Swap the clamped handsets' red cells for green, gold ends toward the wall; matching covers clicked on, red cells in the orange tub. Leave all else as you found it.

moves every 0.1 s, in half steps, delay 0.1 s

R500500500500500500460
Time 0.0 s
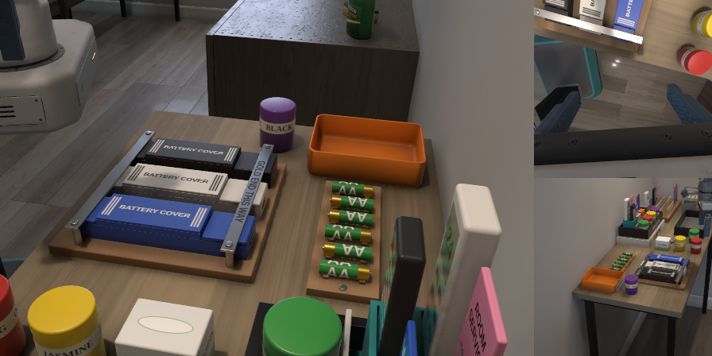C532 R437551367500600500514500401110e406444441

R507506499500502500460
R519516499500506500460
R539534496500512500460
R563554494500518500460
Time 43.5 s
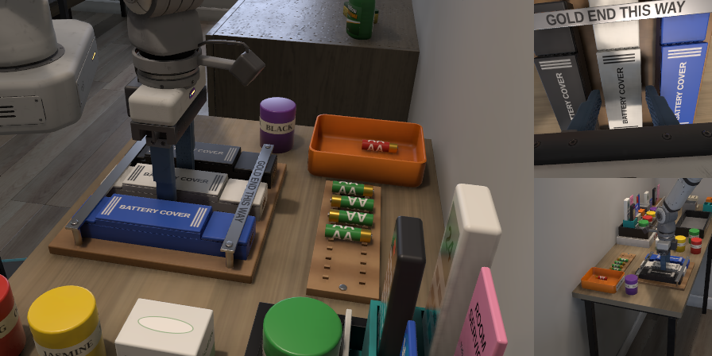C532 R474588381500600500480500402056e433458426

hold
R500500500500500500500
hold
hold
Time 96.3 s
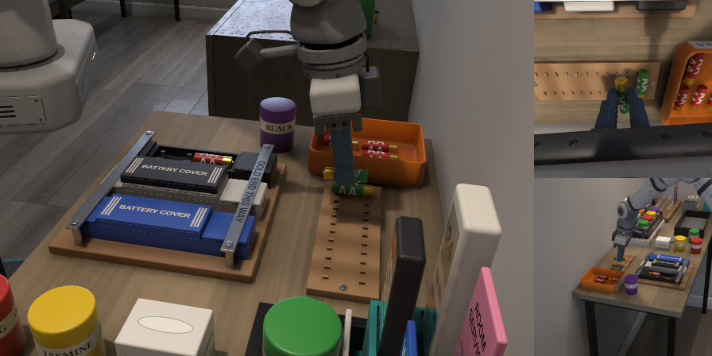C532 R523582379519598496508502600013e451470426

R437488523489396517500
R434496525492392518500
R432500529495390518500
R433500527497390514500
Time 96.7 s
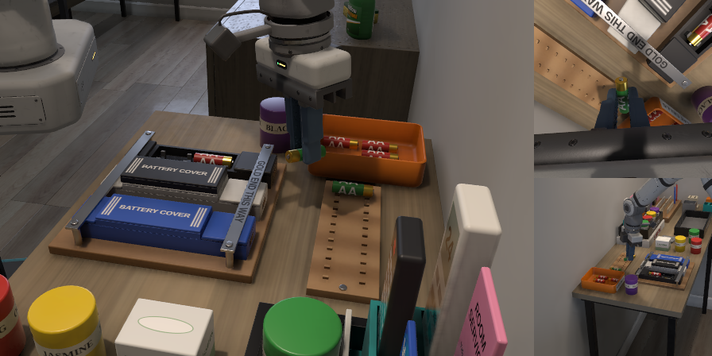C532 R510579384509600498439507579013e446464430

R431500526501390514500
R431500526503390515500
R433500527506390515500
R433500527508390514500
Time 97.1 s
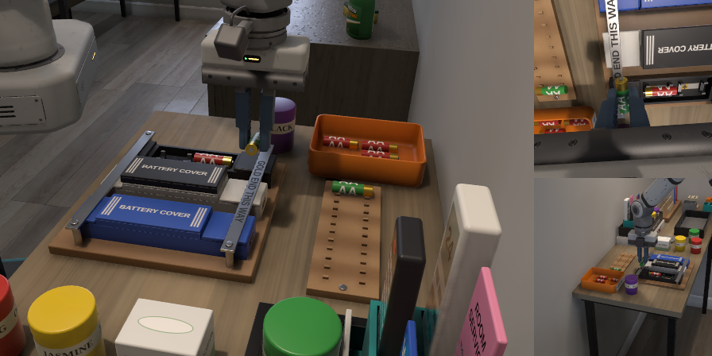C532 R495579390499600501400499508013e440459433

R432498524511390513500
R434500525514390512500
R436506524517392511500
R442514523519400511500
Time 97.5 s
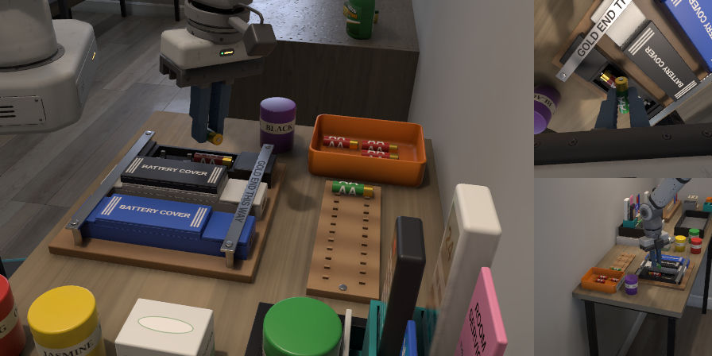C532 R480579395488599502428493431013e436455435

R459522516517424507500
R476526510511452506500
R489518503505478503500
hold
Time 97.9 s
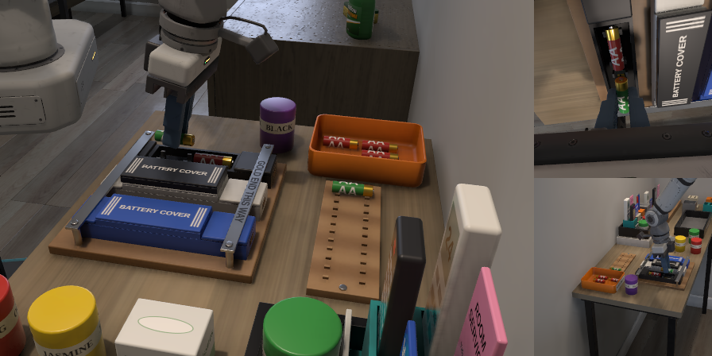C532 R471584399480598504477500403013e436456435

hold
hold
R500506500
R499514502
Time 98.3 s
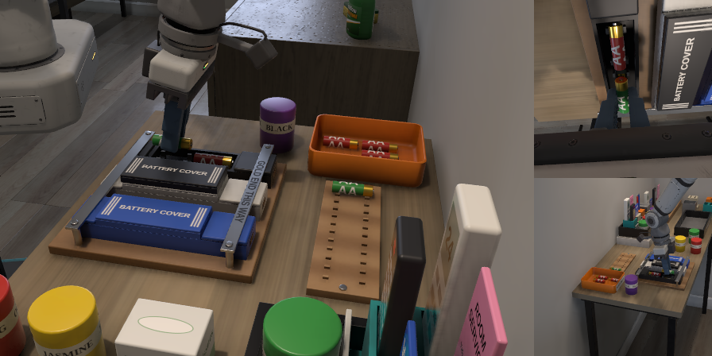C532 R470584399480598504480500402013e436456435

R499520502
R500520500
R500518500
R500516500
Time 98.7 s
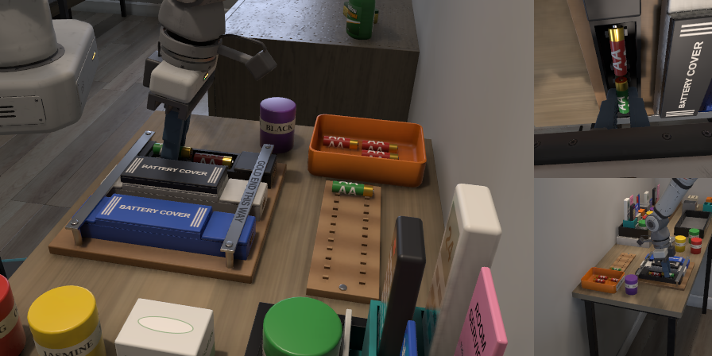C532 R470588399480598505480500402013e438457433

R500514500
R500514500
hold
hold
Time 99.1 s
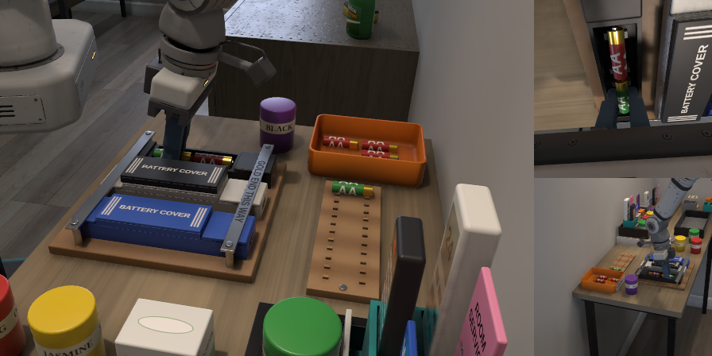C532 R470590399480598504480500402013e439458432

R500508500
R500502500500500500510
R500500500498500499505
hold
hold
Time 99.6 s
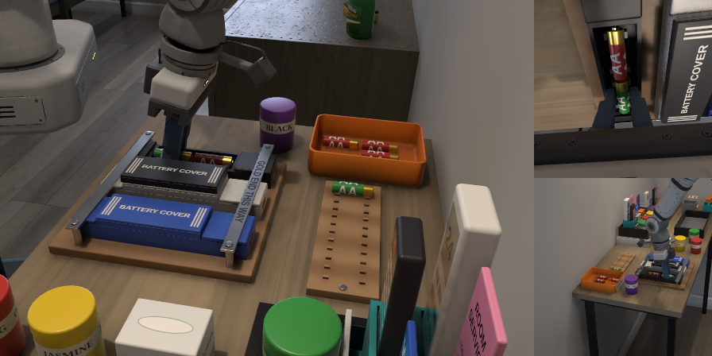C532 R470590399480598504480500402017e438458433

R500498500
R500492500500500500500
R500484500
R500474500
R502470501498500499497
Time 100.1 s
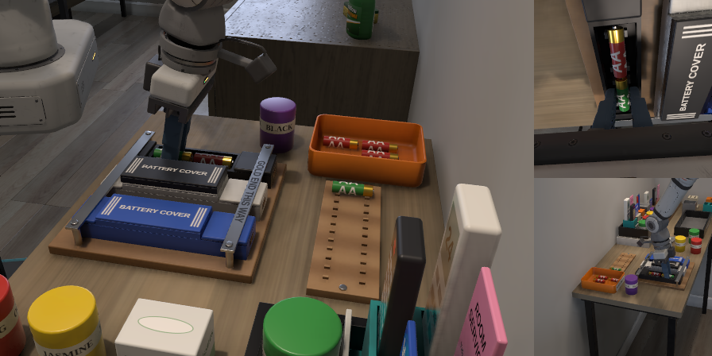C532 R470588399480598504480500402017e438458433

R513474498498500495500
R523484495499500490500
R545492488497500480500
R561498488494500474500
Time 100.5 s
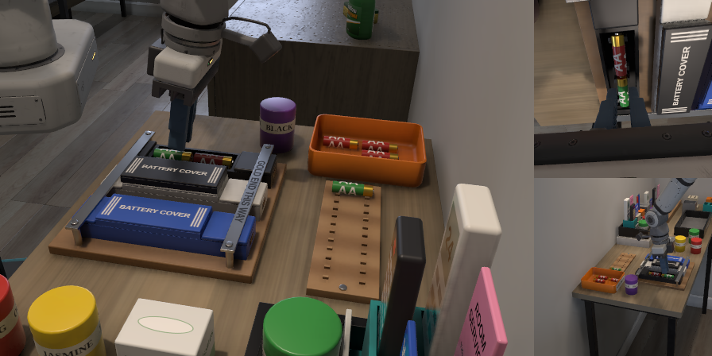C532 R474584398485599503480500402014e435455435

R553508491495500477500
R533514493497500485500
R515516494
R505518498
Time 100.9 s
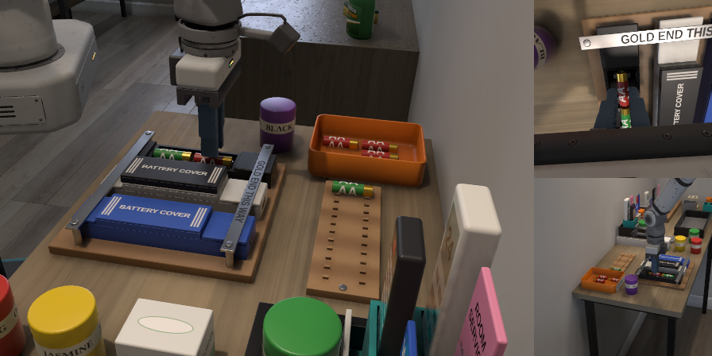C532 R484585396500600500480500402014e436456435

R502518501
R499516502
R497512501
R497510501
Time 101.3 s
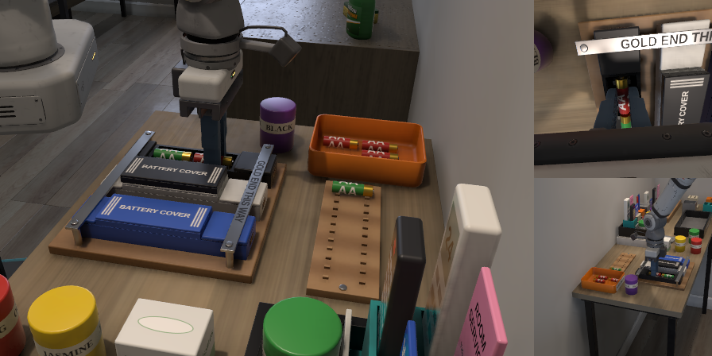C532 R484589396500600500480500402014e438457434

hold
R500504500
R500502500500500500493
R500500500500500500493
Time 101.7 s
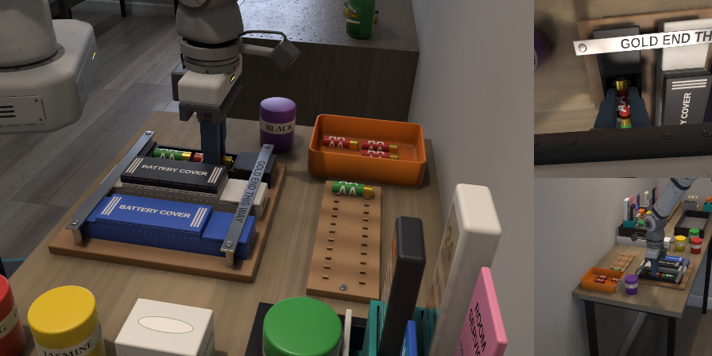C532 R484590396500600500480500402014e439458433

R500500500500500500493
R500500500500500500493
R500500500500500500494
R500500500500500500494
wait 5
R500492500
R500484500
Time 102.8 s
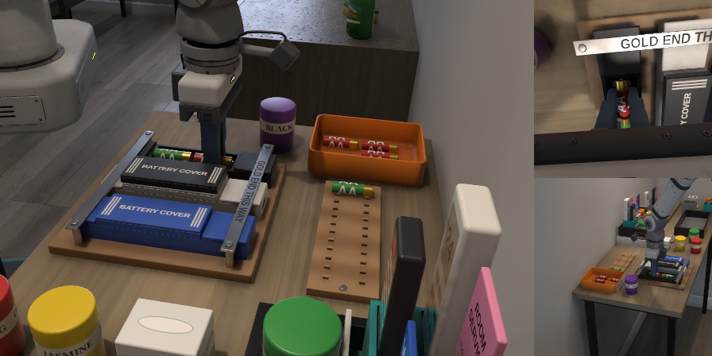C532 R484590396500600500480500402013e439458433

R499472502
R502466501
R514460503
R530458512
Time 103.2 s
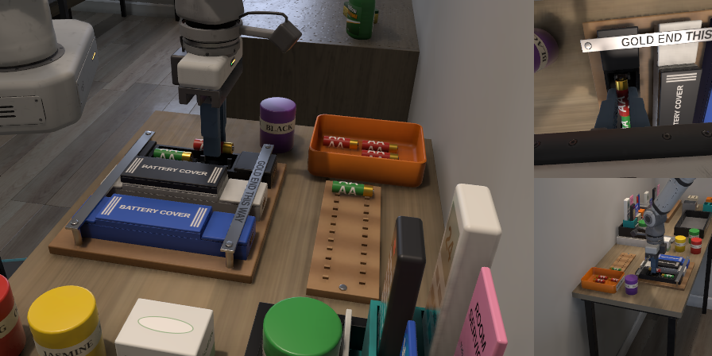C532 R484584396500600500480500402013e436456435

R561464522
R590474531
R609488538
R615498540
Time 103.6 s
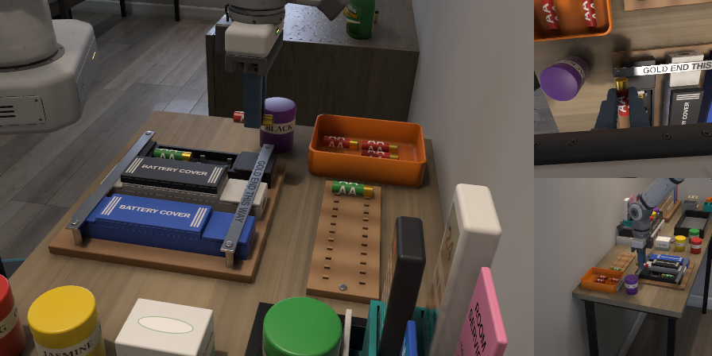C532 R500577402499600500480499402013e439456439

R610508540
R601516537
R572528526
R544534515
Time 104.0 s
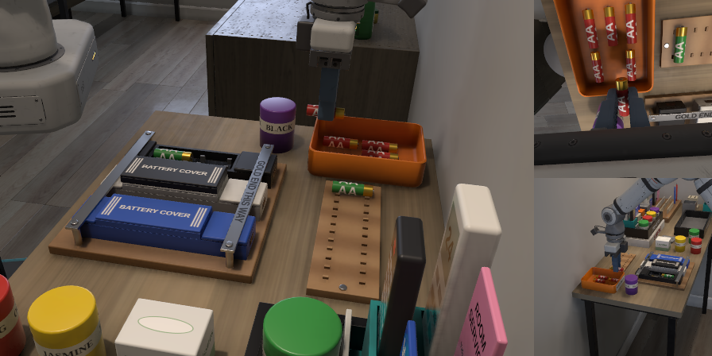C532 R522579410499600500480500402013e453464442

R519522506
R504506500
hold
hold
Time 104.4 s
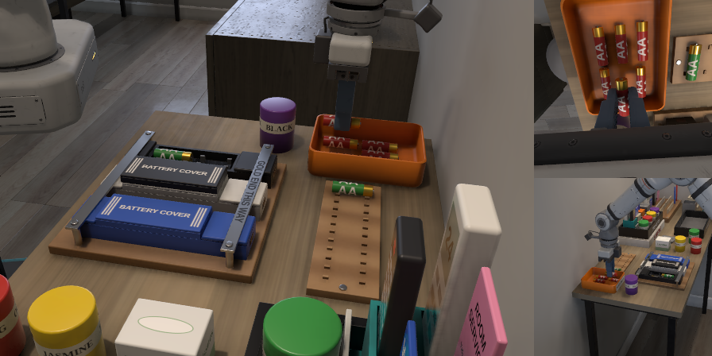C532 R526583412500600500480500402013e458468441

R500518500
R498536499
R498544499
R498540499
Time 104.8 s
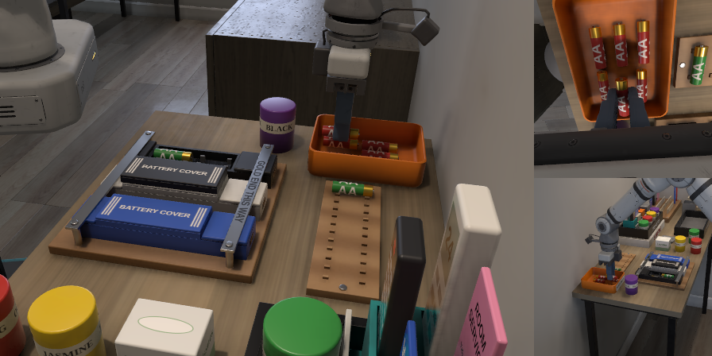C532 R526588411500600500480500402013e460470441

R500530500
R500520500500498500510
R500510500500498500504
hold
